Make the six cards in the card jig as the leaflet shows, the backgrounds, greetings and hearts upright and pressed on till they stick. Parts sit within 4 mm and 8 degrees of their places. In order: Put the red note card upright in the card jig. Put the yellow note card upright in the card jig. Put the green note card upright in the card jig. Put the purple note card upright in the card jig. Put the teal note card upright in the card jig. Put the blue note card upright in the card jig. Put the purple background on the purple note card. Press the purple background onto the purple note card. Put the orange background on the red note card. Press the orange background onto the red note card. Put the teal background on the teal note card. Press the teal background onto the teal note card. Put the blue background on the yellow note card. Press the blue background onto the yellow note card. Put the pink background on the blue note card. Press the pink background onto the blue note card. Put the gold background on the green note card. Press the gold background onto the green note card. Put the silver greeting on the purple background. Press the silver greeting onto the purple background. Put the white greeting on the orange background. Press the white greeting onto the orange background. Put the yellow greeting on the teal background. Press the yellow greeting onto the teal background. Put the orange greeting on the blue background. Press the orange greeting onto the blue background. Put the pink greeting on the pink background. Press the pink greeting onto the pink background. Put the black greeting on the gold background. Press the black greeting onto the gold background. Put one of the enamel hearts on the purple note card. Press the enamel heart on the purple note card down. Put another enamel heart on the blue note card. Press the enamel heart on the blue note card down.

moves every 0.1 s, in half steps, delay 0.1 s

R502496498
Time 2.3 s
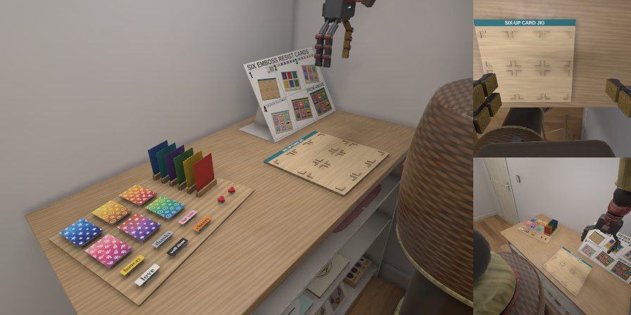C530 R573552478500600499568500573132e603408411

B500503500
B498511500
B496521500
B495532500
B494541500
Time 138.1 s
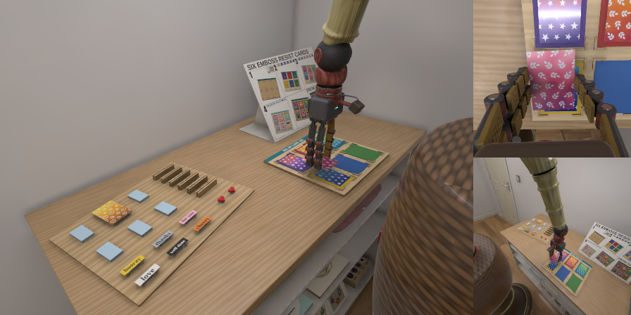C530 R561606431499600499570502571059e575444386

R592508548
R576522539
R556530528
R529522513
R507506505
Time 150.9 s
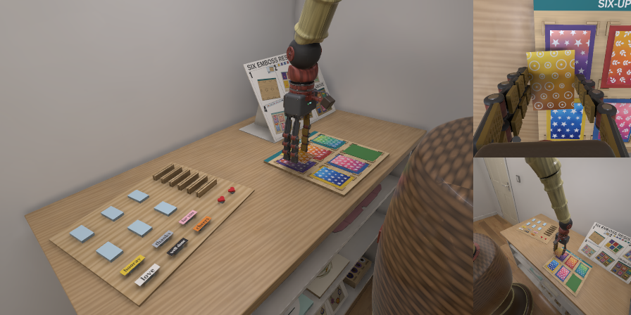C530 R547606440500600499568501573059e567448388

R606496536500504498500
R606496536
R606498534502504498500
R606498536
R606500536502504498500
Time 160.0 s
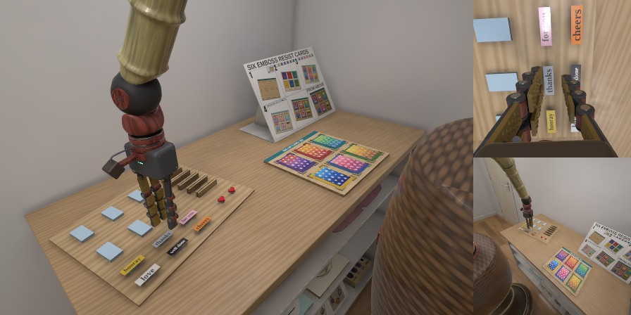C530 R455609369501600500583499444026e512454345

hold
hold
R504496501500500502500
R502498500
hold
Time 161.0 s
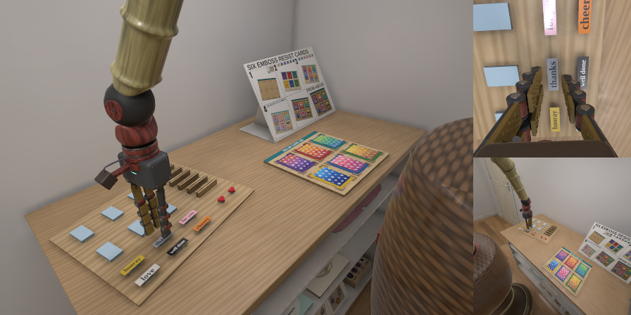C530 R454610368500600500583500444026e511455345

R504496501
hold
hold
R502512500
R504526499
R504528499
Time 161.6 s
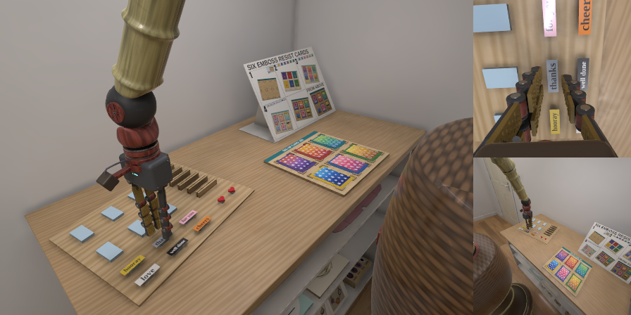C530 R454613368500600500583500444026e510457346

R502516502
hold
R504498499
hold
hold
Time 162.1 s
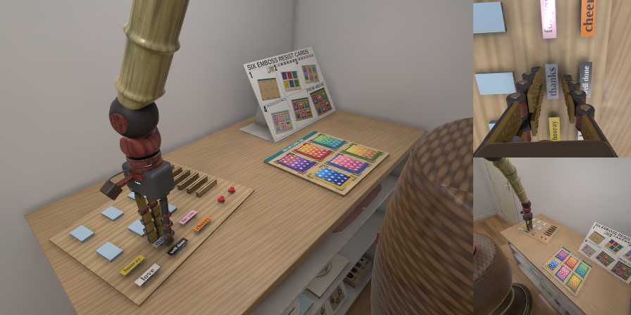C530 R454616368500600500583500444026e509459346

R502496500500500500487
hold
hold
hold
hold
hold
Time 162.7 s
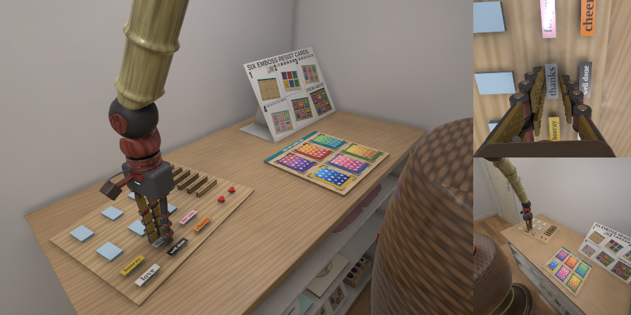C530 R454616368500600500583500444016e509459346

R504492501
R516464511
R531438525500502500496
R555440545
R580464559500504500500
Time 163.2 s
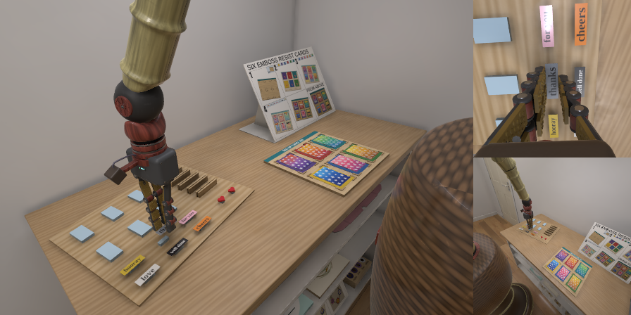C530 R460607374500600500582500443016e515450348

R588486567500506500500
R586494572500506498500
R588498569500506498500
R588498569502506498500
R590498569502506498500
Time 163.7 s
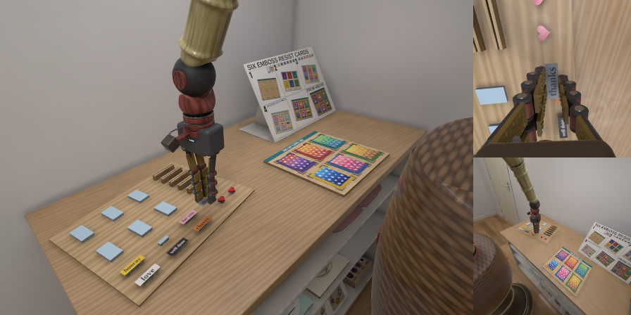C530 R483605392500600499579500439016e528446360

R590496569502506500500
R590498571502506500500
R588498571502506498500
R588498571500506498500
R588498569500506498500
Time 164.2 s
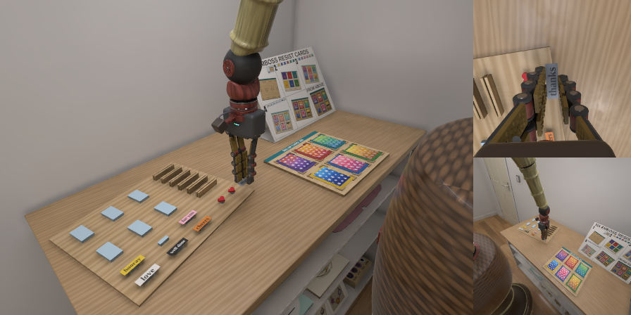C530 R507605411500600499576500435016e541444372

R588498569502506500500
R588496571502506500500
R588496569502506498500
R588498569502506498500
R588502569502506498500
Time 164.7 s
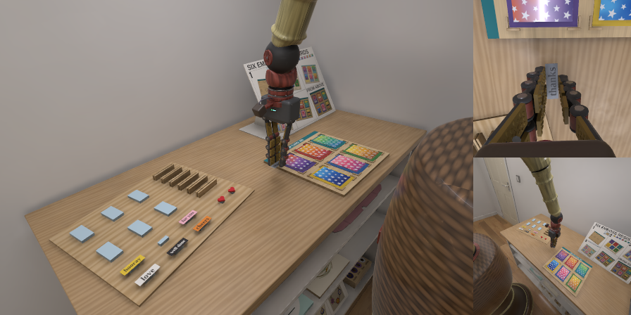C530 R530605430499600499572500430016e555445383

R583508566500506498500
R569522555
R550534540
R526524520
R507506505
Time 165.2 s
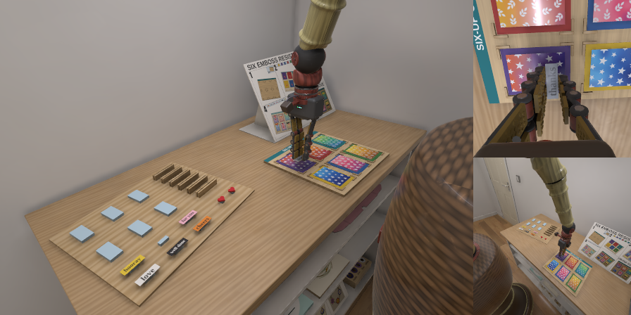C530 R546611443500600498570499429016e564452392

hold
R499496494502500500500
hold
hold
hold
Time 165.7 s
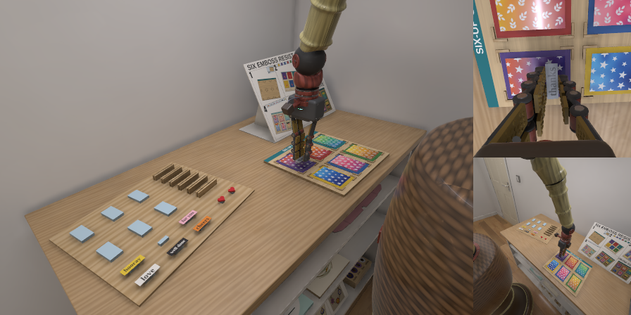C530 R546611443500600499570499429016e564452392

hold
R499496496
R497496494
hold
hold
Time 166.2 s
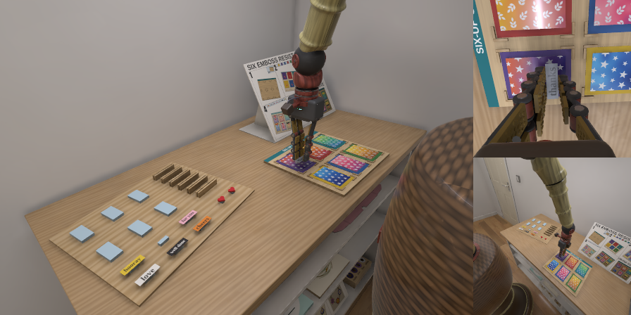C530 R545611442500600499570499429016e563452392

hold
R504510497
R506522499500502500500
R506522497
R502512498
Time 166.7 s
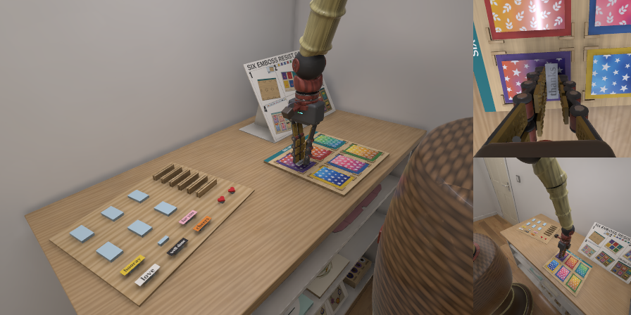C530 R546615442500600498569499428016e563455393

hold
hold
R500500498500500500510
R500500498
hold
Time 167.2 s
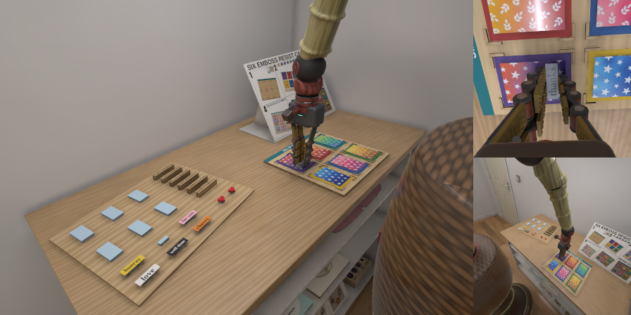C530 R546616442500600499569499428016e563455394

hold
hold
hold
hold
hold
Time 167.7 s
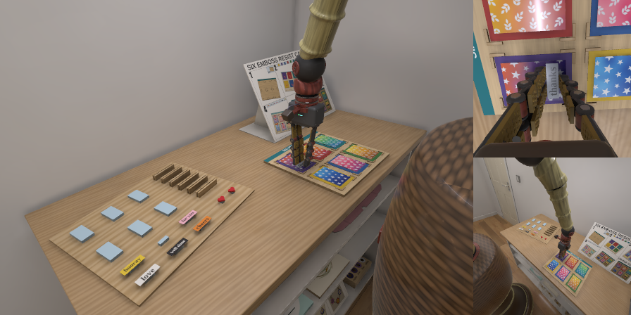C530 R546616443500600499569499428024e563456394

R504486491500498500500
R512476486
R517480481
R520494476
R513504483
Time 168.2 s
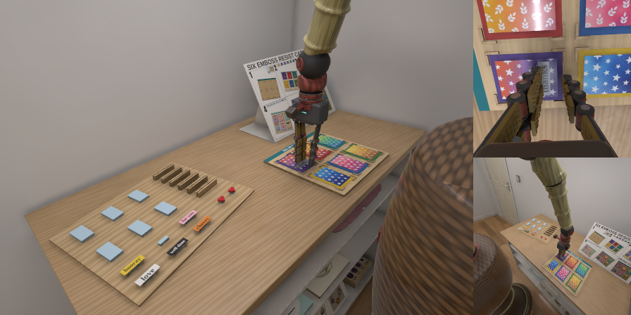C530 R549613439500600499570499428026e565452392

R503508493
R498510498
R497510496
hold
R501506494
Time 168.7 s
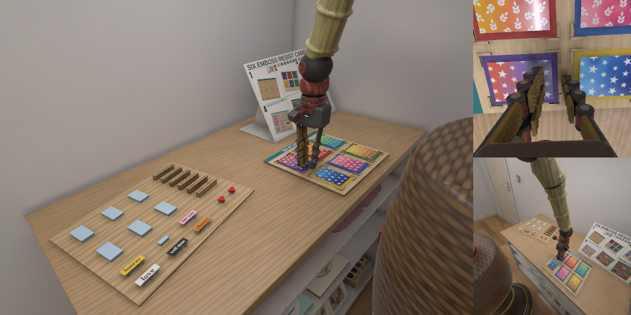C530 R549615439500600499570499428025e565453392

hold
hold
R501496496
R499480492
R482454479
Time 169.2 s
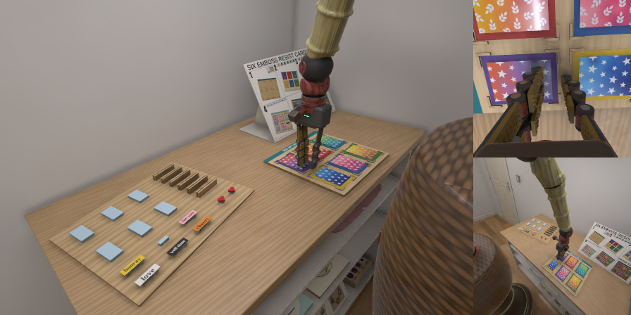C530 R549614439500600499570499428026e565452392

R463434462500498500500
R442448439500496500500
R425474424500496500500
R418492417498494500500
R417496422498494500500
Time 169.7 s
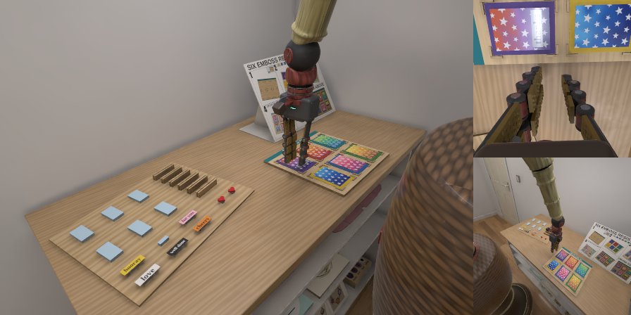C530 R533604423501600499572499431026e556442380

R418498419498494500500
R418498419500496502500
R420498417500496502500
R418496417498494502500
R416496420498494502500
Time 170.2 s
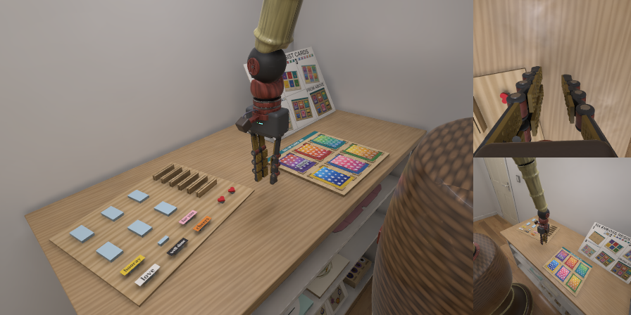C530 R511604402501600500576499435026e541440368

R419498421498494502500
R419498421498494502500
R418496419498494502500
R420496419498494502500
R421498421
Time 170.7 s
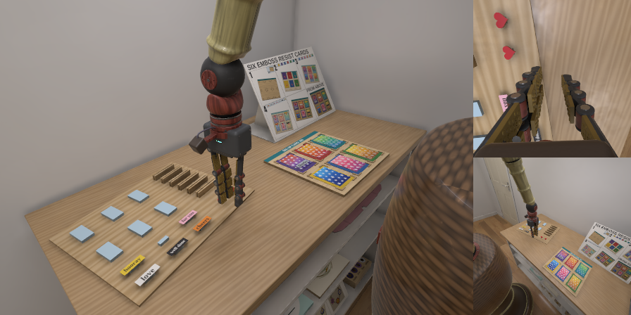C530 R489604380501600500579499439026e528441354

R419498421498496502500
R419496421498494502500
R419496421498494502500
R419498421498494502500
R419500421498494502500
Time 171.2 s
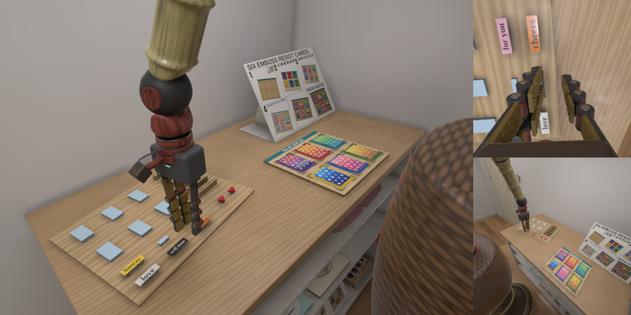C530 R467604359501600500582500443026e516444341

R423504423
R435518435498498502500
R450528450
R475522474
R491504494
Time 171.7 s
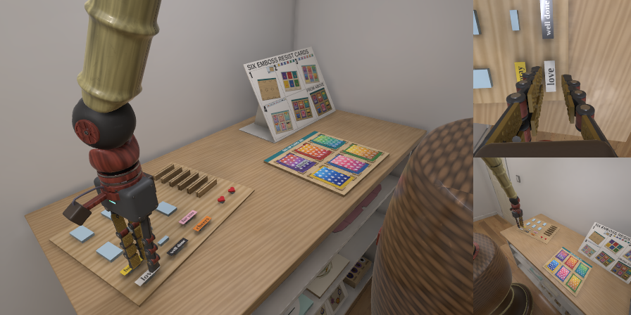C530 R452610344501600500583499445026e507451332

hold
hold
hold
hold
R502498502
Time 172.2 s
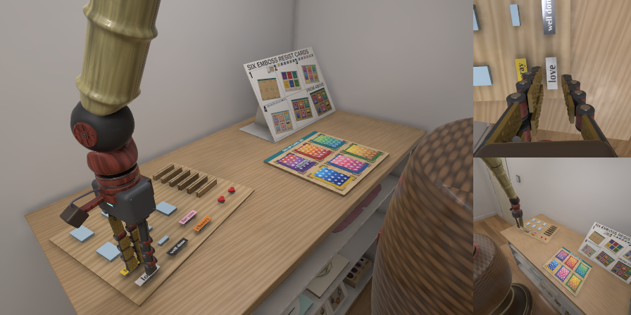C530 R452609344500600500583500444026e507451332

hold
hold
hold
R502514502
R502530502
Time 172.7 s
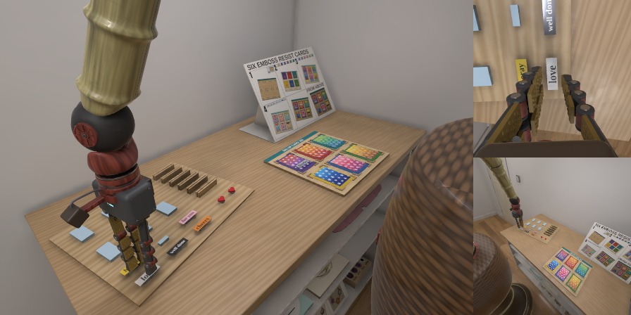C530 R452611345500600500583500444026e507452332

R504530499
R502516500
R504506499
hold
hold
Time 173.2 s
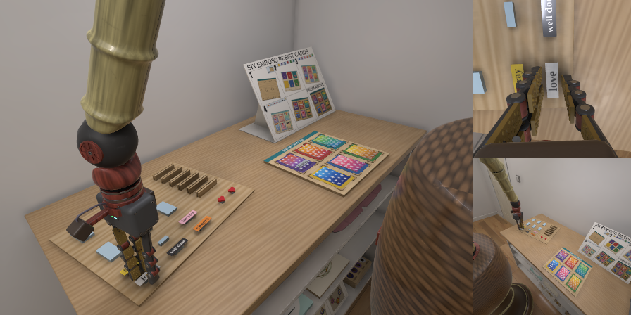C530 R452616345500600500583500445026e505456333

hold
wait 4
R504494501
hold
hold
hold
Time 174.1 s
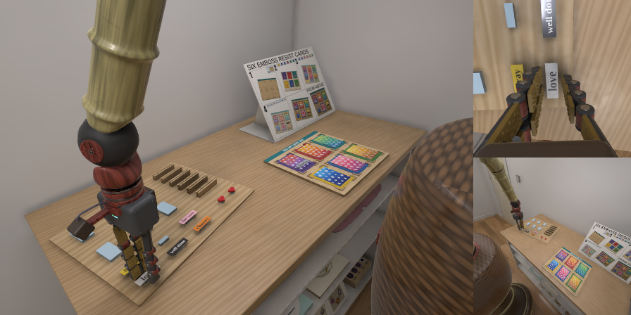C530 R452616345500600500583500445026e505456333

R502498500500500500487
hold
hold
hold
hold
hold
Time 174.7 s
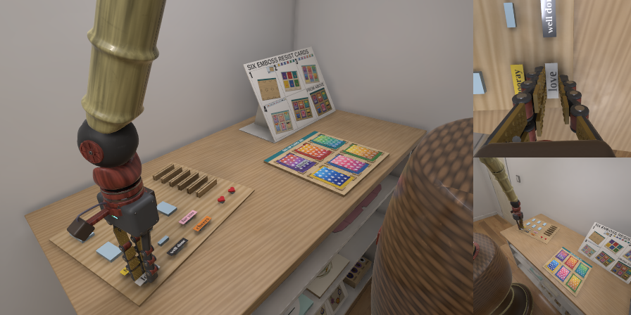C530 R452616345500600500583500445016e505456333

R509478506
R519448517500500500496
R535438538500502500500
R558454561
R572476574500504498500
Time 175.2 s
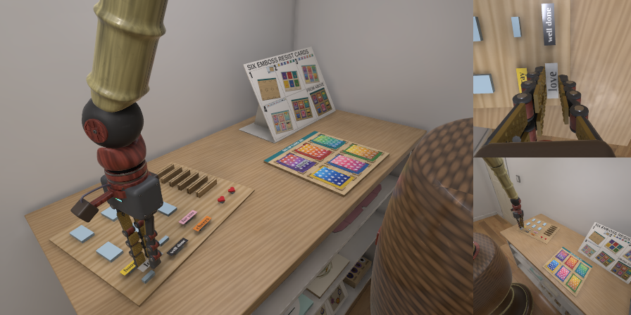C530 R457607350500600500583500444016e512447337

R574490580
R572496580502504500500
R571498578502506500500
R575498578
R576498580502504498500
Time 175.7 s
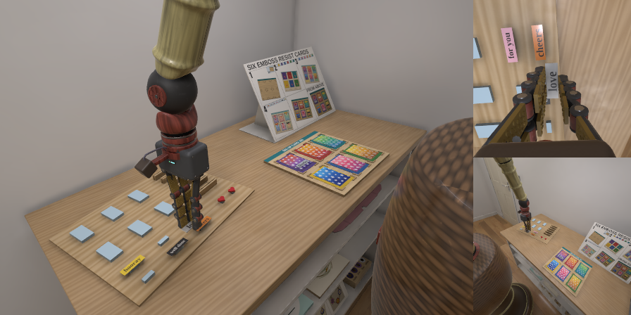C530 R476605371500600499580500441016e522443350

R576498580502506498500
R574498580
R574496582502504500500
R574496580502504500500
R574498580502504500500
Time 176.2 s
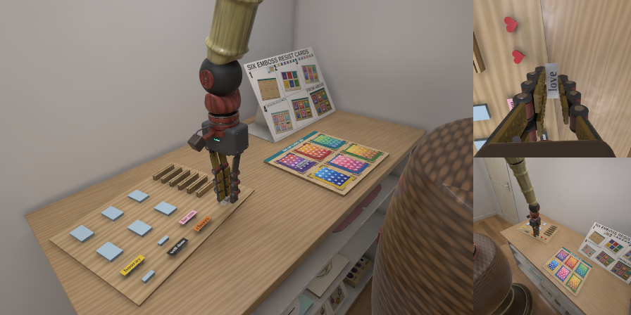C530 R495605393500600499578500438016e533442364

R574498580502504498500
R574498582500506498500
R574496582
R576498580502504500500
R576498580502504500500
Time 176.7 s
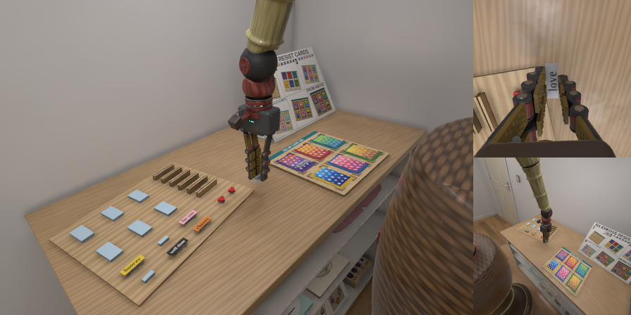C530 R515605414500600498576499435016e546443377

R574498580502504498500
R574496580502504498500
R572498580502504498500
R571496578502506500500
R573496578
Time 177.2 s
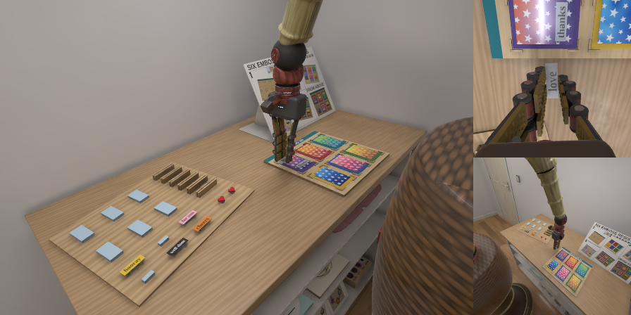C530 R534605436500600498573499431016e558446389

R573496578502504498500
R573500576502504498500
R571504577502504498500
R563514568
R549528554
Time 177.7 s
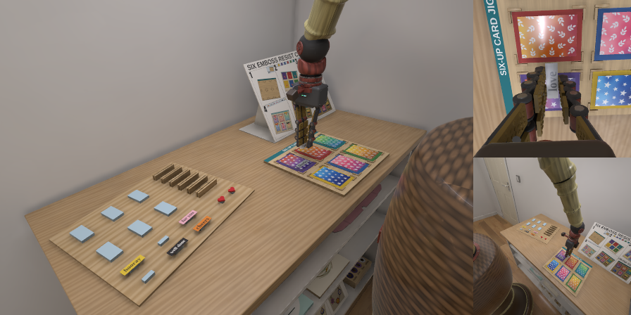C530 R554607458500600498570499429016e570453399

R530528531
R512512510
hold
R499496494
hold
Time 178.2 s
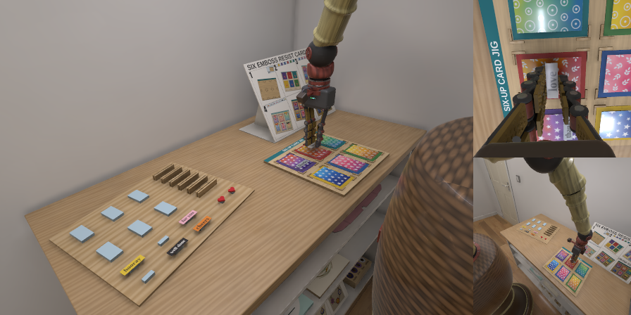C530 R559611464501600499570499429016e572458402

R500506498
R498518498500502500500
R497522494
R497514496
R499506496
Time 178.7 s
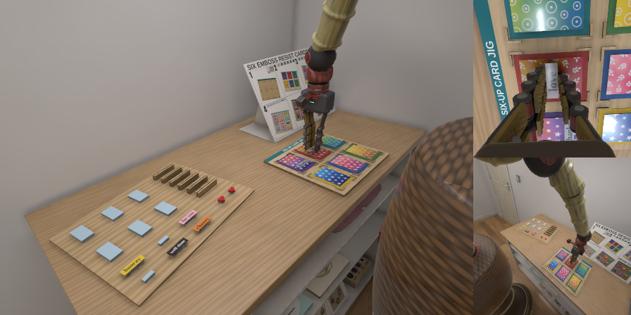C530 R559615463501600498569498428016e571461404

hold
hold
R501498496500500500510
hold
hold
hold
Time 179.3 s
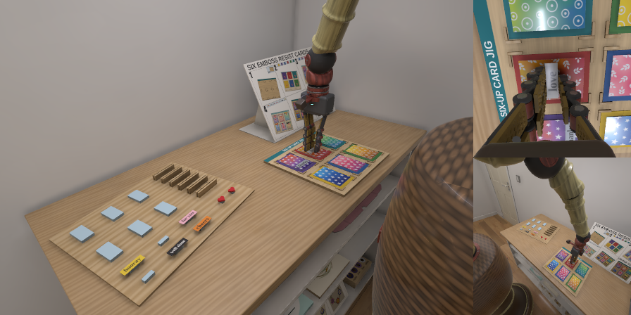C530 R559616463501600499570499428016e571461403

hold
hold
hold
hold
hold
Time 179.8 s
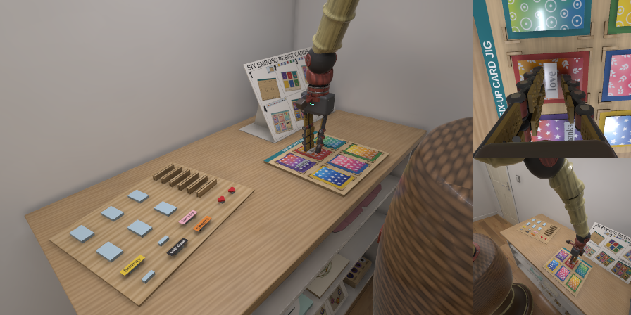C530 R559616463501600499569499428025e571461404

hold
R505488493
R510478488
R517482483
R523492480
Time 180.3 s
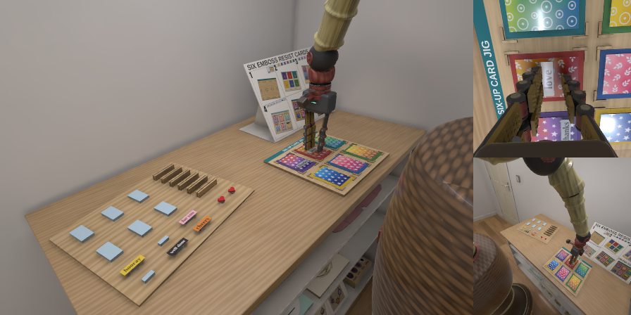C530 R561614462501600499570499428026e573458402

R516502485
R501506496
R496510499
R497512496
hold
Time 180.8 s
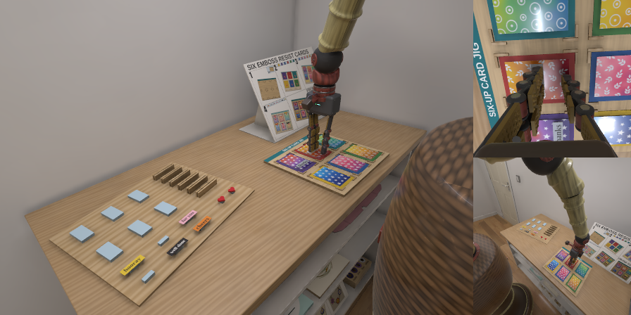C530 R562615460500600499570499428025e573459402

hold
R503496493
R499482492
R483456483
R466434468500498500500
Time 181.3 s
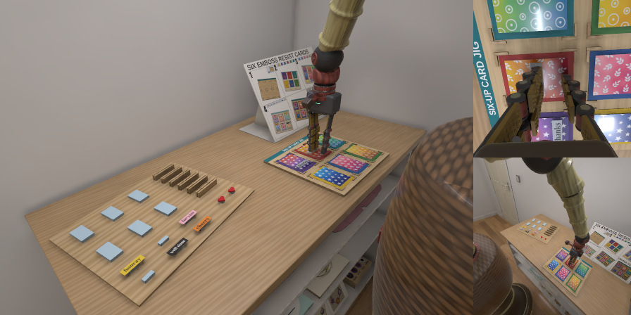C530 R561612459500600499569499428026e573456400

R446444447
R431470431500496500500
R422490427500496500500
R420496427500496500500
R422498427498496500500
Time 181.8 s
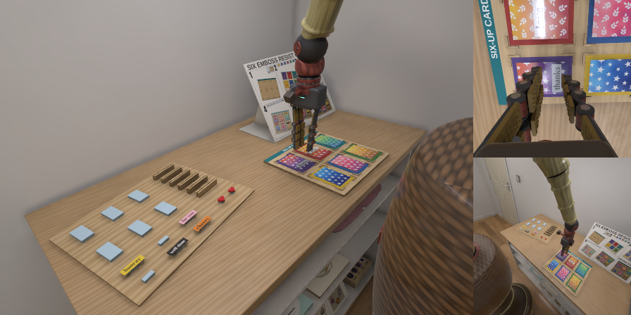C530 R543604442501600500572499430026e562446390

R422496427498494502500
R421498425
R421496425500496502500
R421496425500496502500
R419496425498494502500
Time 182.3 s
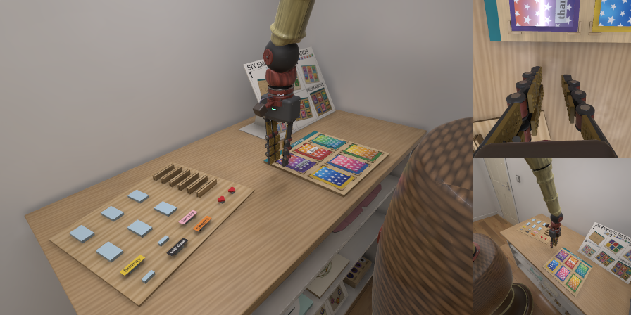C530 R522604423501600500575500433026e548443380

R421498425
R422498427498496500500
R422498427500496502500
R422498427500496502500
R422496427498494502500
